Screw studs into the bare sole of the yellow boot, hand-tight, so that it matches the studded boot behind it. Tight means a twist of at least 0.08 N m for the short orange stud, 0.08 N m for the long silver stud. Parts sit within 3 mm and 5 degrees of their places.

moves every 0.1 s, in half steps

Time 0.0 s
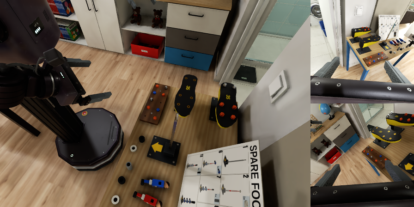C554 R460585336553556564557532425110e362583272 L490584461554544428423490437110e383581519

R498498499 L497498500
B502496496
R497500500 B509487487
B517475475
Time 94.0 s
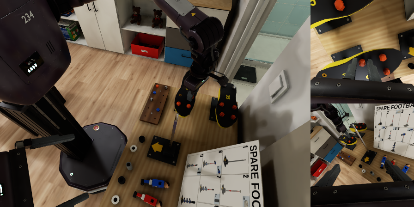C554 R463585274567556548536533412110e352584238 L541632356500600500441500419024e492542408

L497498500500388500500e500500493
L497498500500386500500e501504496
L499498502500386500500e500500497
L499498502500388500500e501504496
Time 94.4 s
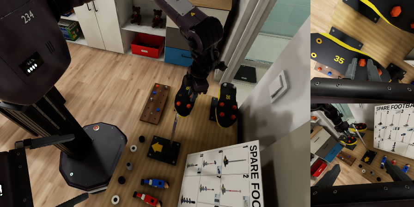C554 R463585274567556548536533412110e352584238 L541632356500600500524500403024e492541408

L498500503500388500500e501502496
L498500503500388500500e500498493
L498498503500386500500e501504496
L499498502500386500500e500500497
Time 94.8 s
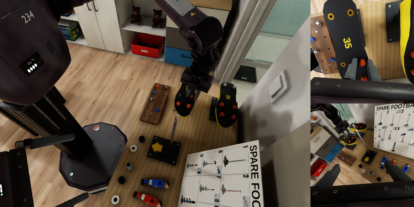C554 R463585274567556548536533412110e352584238 L541632356500600500590500456024e492541408

L499500502500388500500e500500493
L498498503500388500500e501504496
L498498503500386500500e501502496
L498498503500386500500e501502491
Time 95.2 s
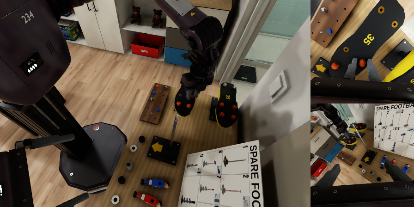C554 R463585274567556548536533412110e352584238 L541632356500600500591500541024e492541408

L499500502500388500500e500502493
L499500502500396500485e500504497
L498498503500434500500
L498498503
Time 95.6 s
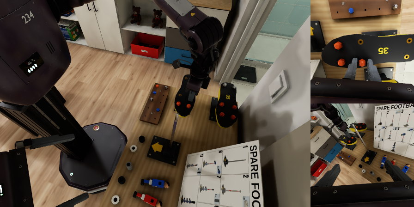C554 R463585274567556548536533412110e352584238 L541632356500600500542500591019e492542408

hold
L498498503498500499500
hold
L498498503500508500494
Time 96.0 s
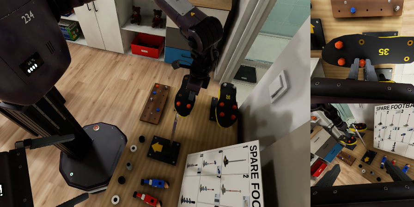C554 R463585274567556548536533412110e352584238 L541632356500600500541500591015e492542408

L498498503500548500500
L498498503500592500500e498478486
L499498502500610500500
L499498502500614500500
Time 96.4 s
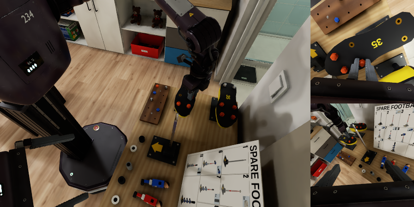C554 R463585274567556548536532412110e352584238 L541632356500600500585500553014e491538407

L498498503500614500500
L498498503500612500500
L498498503501612498500e500500493
L498498503501612498500e502510497
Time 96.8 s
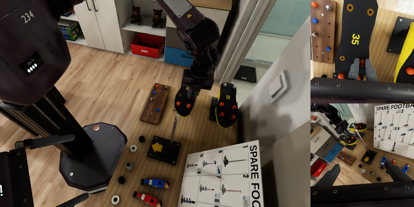C554 R463585274567556548536533412110e352584238 L541632356500600500595500469014e491535405

L498498503500612500500e501504496
L496498502500614500500e500500493
L496498502500612500500e501502496
L496498502500612500500e501502496
